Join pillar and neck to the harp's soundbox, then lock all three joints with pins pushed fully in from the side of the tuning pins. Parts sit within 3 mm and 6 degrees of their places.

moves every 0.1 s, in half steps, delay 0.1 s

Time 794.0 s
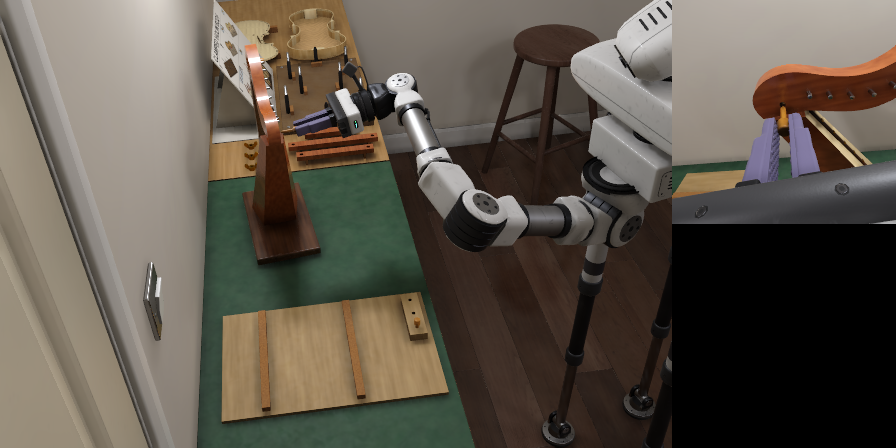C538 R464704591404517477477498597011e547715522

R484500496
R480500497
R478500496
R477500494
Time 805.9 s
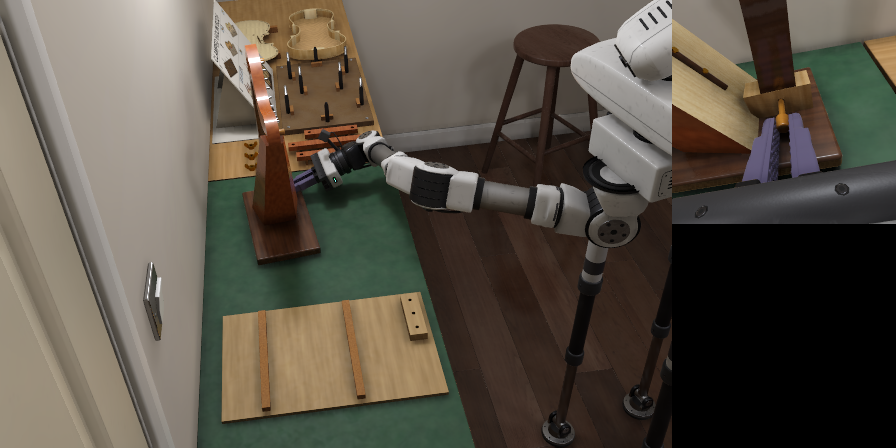C538 R450781648409534479477499597011e535736579

R480500495
R480500497
R482500497
R487500498
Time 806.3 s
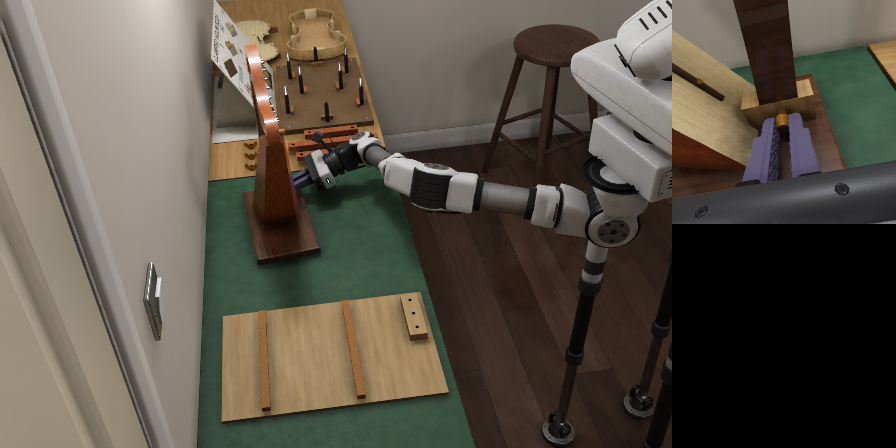C538 R446781647409534479477499597011e535737580

hold
hold
R498500501500500500515
hold
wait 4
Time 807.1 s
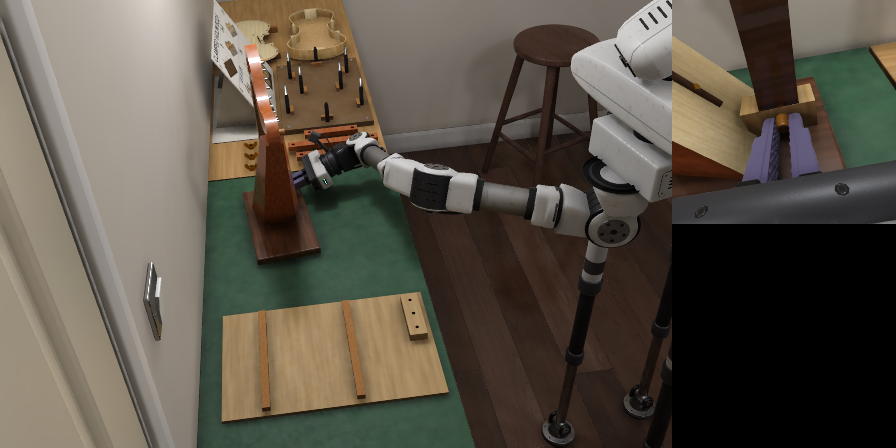C538 R445781646409535479477499597011e535737580

hold
hold
R502498499
R515498502
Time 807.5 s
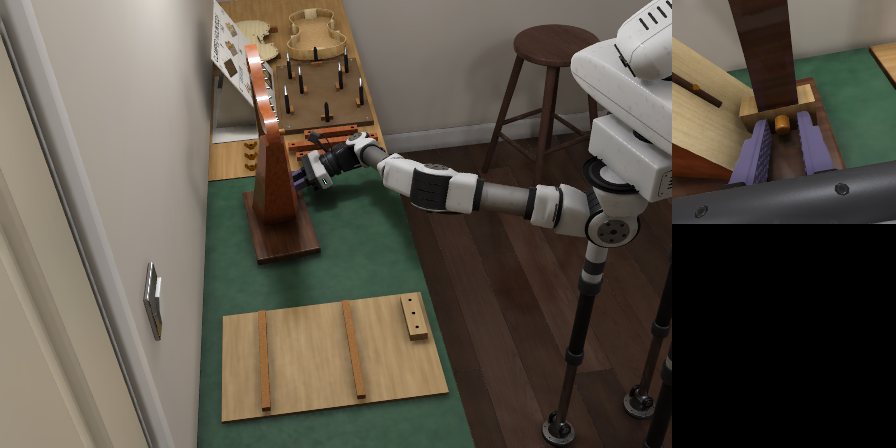C538 R444781646409535479477499597026e535737580

R531494506500500500540
R551484512500500500540
R567474514500500500529e503470495
R573464514e504464499
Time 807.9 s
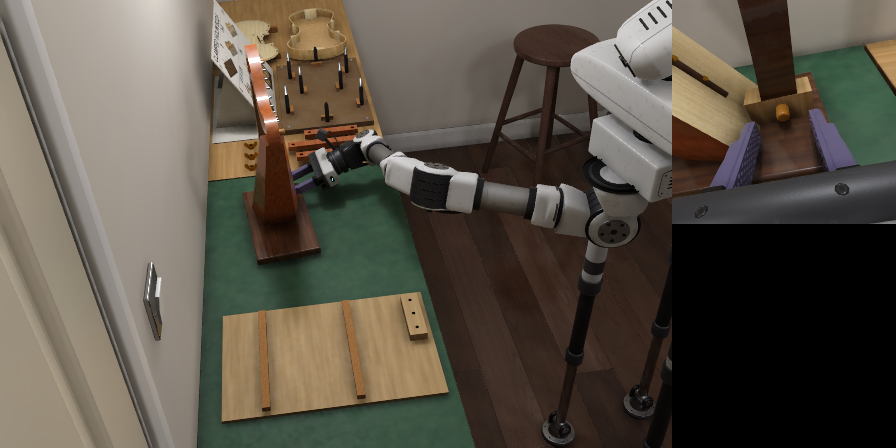C538 R451779648408534479477499597055e535735579

R570460513e505466496
R553466512e504476501
R536480508e504482501
R518488505e503490503
